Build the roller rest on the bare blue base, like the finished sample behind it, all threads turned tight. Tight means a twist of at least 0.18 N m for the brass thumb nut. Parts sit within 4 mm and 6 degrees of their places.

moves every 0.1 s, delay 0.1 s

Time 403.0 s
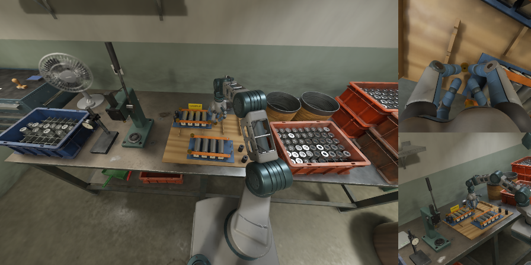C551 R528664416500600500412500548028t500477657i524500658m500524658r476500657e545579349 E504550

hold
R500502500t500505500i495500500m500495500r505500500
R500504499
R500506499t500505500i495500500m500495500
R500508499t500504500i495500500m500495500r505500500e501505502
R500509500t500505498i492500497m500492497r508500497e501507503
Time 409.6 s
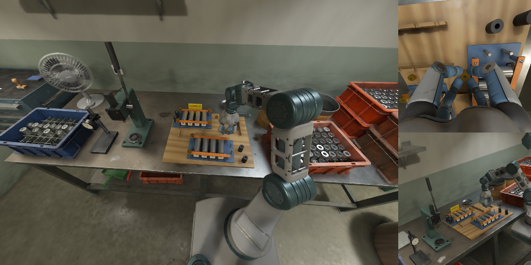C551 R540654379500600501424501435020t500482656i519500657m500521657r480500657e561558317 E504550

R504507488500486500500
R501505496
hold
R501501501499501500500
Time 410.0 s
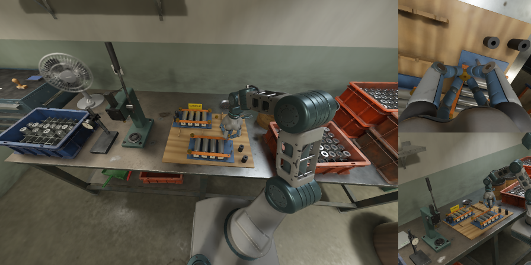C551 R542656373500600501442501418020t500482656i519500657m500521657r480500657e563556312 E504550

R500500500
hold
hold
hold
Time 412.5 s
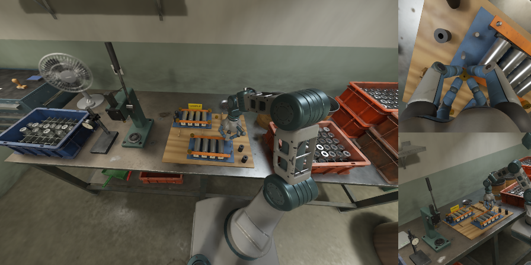C551 R542660373500600500410501544020t500481657i519500657m500520656r480500657e561557315 E504550

R499499501500557501500i479501488r521501488
R499499501500556501500i479501488r521501488
R499499501500556500500i479501488r521501488
R499499501501556500500i479501488r521501488
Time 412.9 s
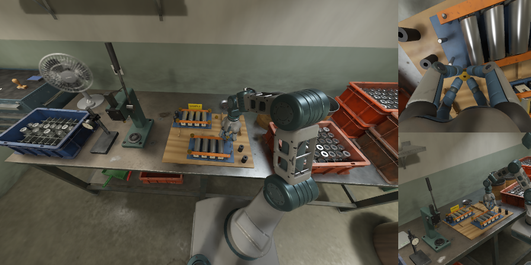C551 R542660373501600500482500598020t500481657i519500657m500520656r480500657e561557315 E504550

R500499501501556501500i479501488m499479489r521501488
R500499501501556501500i479501488m499479489r521501488
R500499501500557500500i479501488m499479489r521501488
R500499501500557500500i479501488m499479489r521501488
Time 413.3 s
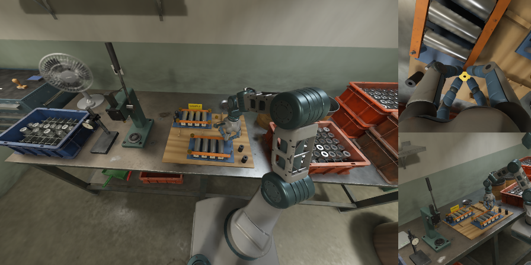C551 R542660373500600500552500586020t500481657i519500657m500520656r480500657e561556315 E504550

R500499501500556500500i479501488m499479489r521501488
R500499501501556500500i479501488m499479489r521501488
R500499501501557500500i479501488m499479489r521501488e500500499
R500499501500557501500i479501488m499479489r521501488
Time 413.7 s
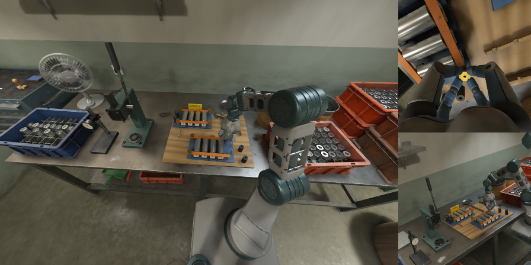C551 R542660373501600500598499520020t500481657i519500657m500520657r480500657e559555316 E504550

R500499501500556501500i479501488m499479489r522501488
R500499500500556500500i479501488m499479489r521501488
R500499500501556500500i479501488m499479488r522501487
R500499500500552500500i479501488m499479488r521501488
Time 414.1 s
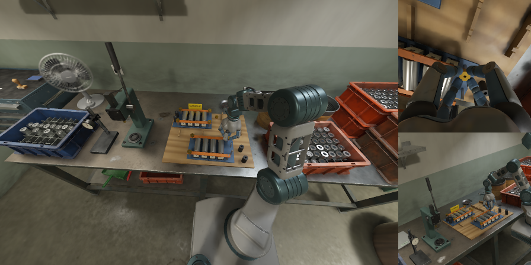C551 R542660373500600500581500441020t500481657i519500657m500520657r480500657e559554316 E504550

R500499500500533500500i479502488m499479488r521501488
R500499500500513500500i479502488m499479489r521502488
Ri479502488m499479489r521502488
Ri479502488m499479489r521502488
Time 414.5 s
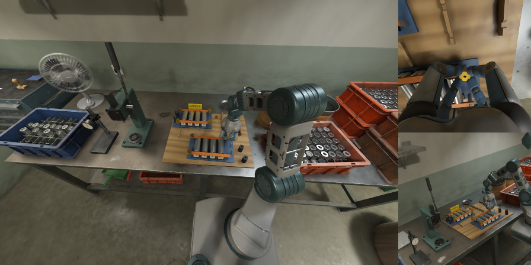C551 R542660373500600500551500414020t500481657i519500657m500520657r480500657e558554316 E504550

Rt500509496i484501492m499484492r516501492
R500499500500498500500t500503499i494500498m500494498r506500498
Rt500499500i501500500m500501500r499500500
R500500500500497500500t500497500i503500500m500503500r497500500
R500500500500493500500t500496499i503500499m500503499r497500499
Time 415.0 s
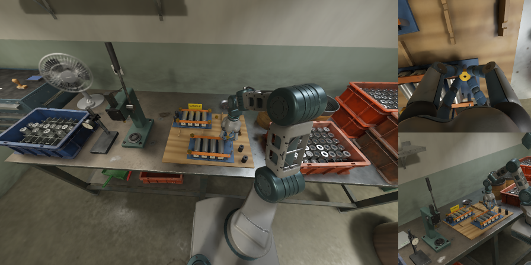C551 R542660373500600500552500415022t500481657i520500657m500521657r479500657e558554316 E504550

R500500500500474500500
R500500499500453499500t500498500
R500500499500442499500t500498501i502500501m500501501r499500501e505504498
R500500500500440500500i502500501r498500501
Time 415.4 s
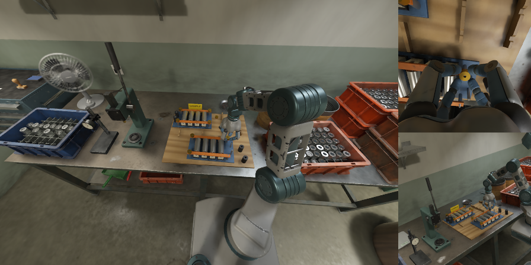C551 R542660373501600500586500449029t500477656i523500656m500524656r477500656e559554316 E504550

R501500500500440500500i502500501m500501501
R499500500500439500500t500499500
R499500500500439500500
R500499500500440500500i501500500
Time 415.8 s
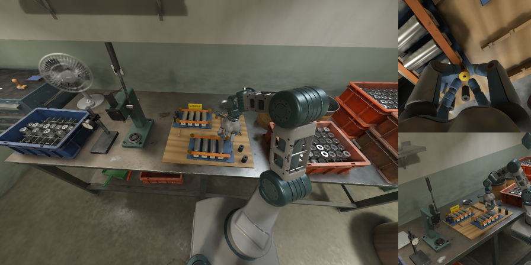C551 R542660373500600500597500524031t500475657i525500657m500525657r475500657e560555315 E504550

R501499500500440500500
R500500500500440500500
R500501500500440499500
R500500500500440499500
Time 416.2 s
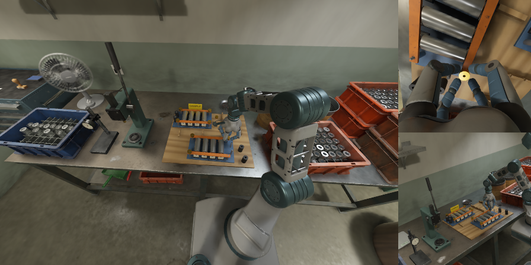C551 R542660373500600501532499595031t500475657i525500657m500525657r475500657e561556315 E504550

R500500500499440499500
R500500500499440500500e503504500
R500500500500440500500
R501499500500440500500
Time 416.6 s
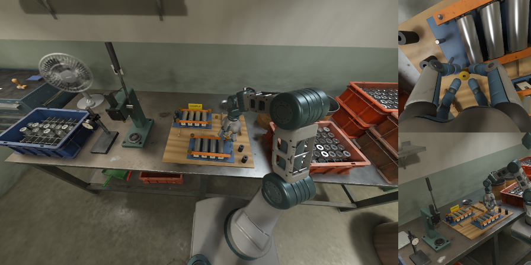C551 R542660373500600500457500590031t500475657i525500657m500525657r475500657e561556315 E504550

R500500500500440500500
R499500500500439500500
R500500500500439500500
R500500500500440499500
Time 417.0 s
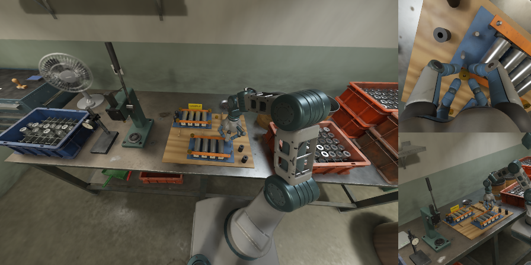C551 R542660373500600500401500512031t500475657i525500657m500525657r475500657e562557315 E504550

R500500500501440499500
R500500500500440500500
R500500500500440500500e503504498
R500500500500440500500
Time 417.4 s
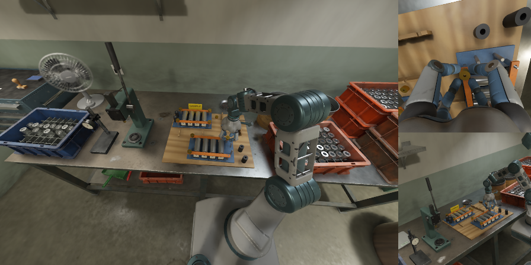C551 R542660373500600500428500431031t500475657i525500657m500525657r475500657e562558315 E504550

R500499499500440500500
R500500500500444500500
R500500501500464500500
hold
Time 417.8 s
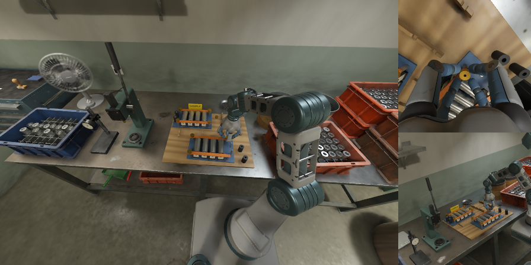C551 R542660373500600500502500400031t500475657i525500657m500525657r475500657e563558314 E504550

R500500500501498500500
hold
hold
R500499500500502500500t500504500i495500500m500495500r504500500
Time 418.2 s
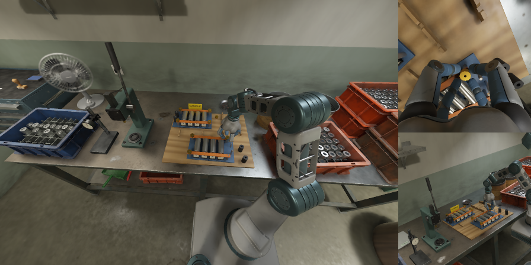C551 R542660373500600501507501400031t500475657i525500657m500525657r475500657e563558314 E504550

R500499500500508500500
R500500500500527500500t500504500r505500500
R500500500500548500500t500504500i495500500m500495500r505500500
R500500500500558500500t500504500i499500500m500500499r505500500
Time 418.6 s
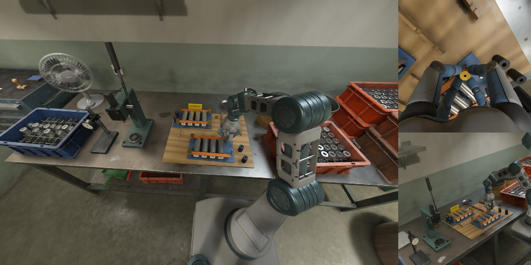C551 R542660373500600501479501402024t500479657i522500658m500522658r479500657e562558314 E504550

R500500500500560500500t500500501m500498499r501500500
R500501500500560501500t500505497i490500495m500490495r509500495e500502502
R500501500500560501500t500510494i481500490m500481491r517500491
R500500500500560501500t500514492i475500487m500476488r522500488
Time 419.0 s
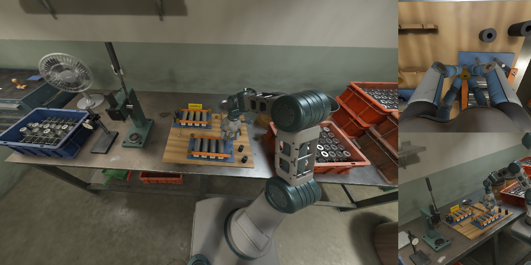C551 R542660373500600501411500453021t500480657i521500658m500521657r481500657e562558314 E504550

R499500500499561500500i477500487r521500488
R499500500500561500500m500478488
R499500500500560500500i478500488
R499500500500560500500
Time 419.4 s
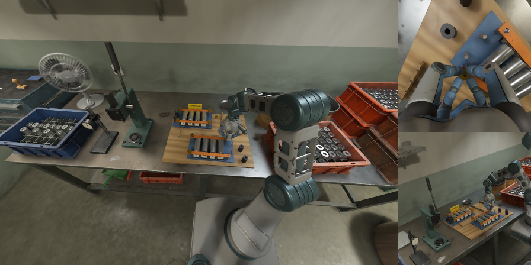C551 R542660373500600500404500529019t500481656i520500657m500519657r482500657e561557315 E504550

R499500500500560501500e501501500
R499500500500560501500
R499500500500560500500
R499500500500561500500
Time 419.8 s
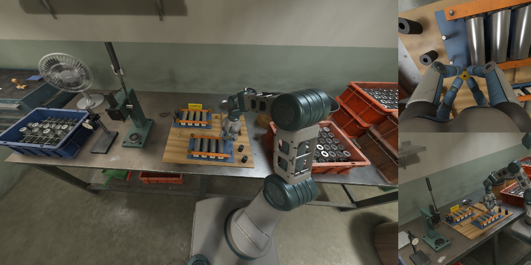C551 R542660373500600500473500596019t500481656i520500657m500519657r482500657e561556315 E504550

R499500500500560500500
R499500501500560501500
R499500501500560501500
R499500501501560500500e500500500
